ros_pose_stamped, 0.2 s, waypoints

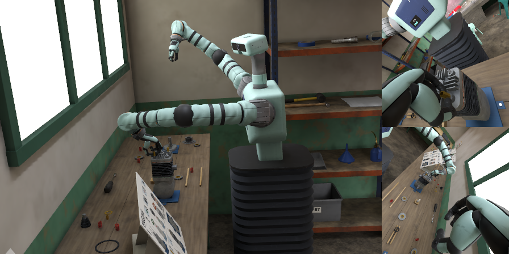R 440 -438 551, 9 -3 -100, 34 94 0, 12, tips 14 22 91, 14 57 92, 6 36 63. L 503 153 220, 0 0 -100, 83 56 0, 3, tips 15 -29 90, 15 -54 91, 5 -36 62. Base. Camera 191 1995 886, 7 -96 -28, -100 -5 -7
right_pose: {position: {x: 0.4401, y: -0.4377, z: 0.5510}, orientation: {x: 0.172, y: 0.984, z: -0.006, w: 0.046}}
right_gripper: {position: 0.0116}
right_thumb: {thumb_x: 0.0144, thumb_y: 0.0223, thumb_z: 0.0908}
right_index: {index_x: 0.0143, index_y: 0.0567, index_z: 0.0918}
right_middle: {middle_x: 0.0056, middle_y: 0.0363, middle_z: 0.0626}
left_pose: {position: {x: 0.5033, y: 0.1525, z: 0.2197}, orientation: {x: -0.471, y: -0.882, z: 0.001, w: 0.001}}
left_gripper: {position: 0.0032}
left_thumb: {thumb_x: 0.0149, thumb_y: -0.0294, thumb_z: 0.0898}
left_index: {index_x: 0.0147, index_y: -0.0539, index_z: 0.0912}
left_middle: {middle_x: 0.0053, middle_y: -0.0364, middle_z: 0.0617}
base: {forward: 0.0000, left: 0.0000, turn_left: 0.000}

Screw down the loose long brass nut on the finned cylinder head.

right_pose: {position: {x: 0.4402, y: -0.4392, z: 0.5504}, orientation: {x: 0.172, y: 0.984, z: -0.008, w: 0.043}}
right_gripper: {position: 0.0124}
right_thumb: {thumb_x: 0.0138, thumb_y: 0.0205, thumb_z: 0.0912}
right_middle: {middle_x: 0.0057, middle_y: 0.0363, middle_z: 0.0618}
left_pose: {position: {x: 0.5022, y: 0.1501, z: 0.2208}, orientation: {x: -0.807, y: -0.591, z: -0.004, w: 0.002}}
left_gripper: {position: 0.0005}
left_thumb: {thumb_x: 0.0159, thumb_y: -0.0384, thumb_z: 0.0848}
left_index: {index_x: 0.0171, index_y: -0.0411, index_z: 0.0860}
left_middle: {middle_x: 0.0053, middle_y: -0.0365, middle_z: 0.0565}
base: {forward: 0.0001, left: -0.0008, turn_left: 0.000}
